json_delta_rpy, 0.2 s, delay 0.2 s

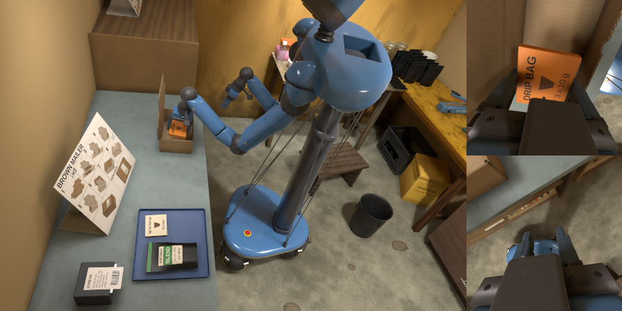R 396 -193 924, 38 1 -93, 0 -100 -1, 40. L 570 96 914, 20 -4 -98, -95 -26 -18, 84. Base. Camera 211 1308 1983, 4 -72 -69, -97 -20 16

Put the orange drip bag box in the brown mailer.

{"left": {"grip": 0.87}}
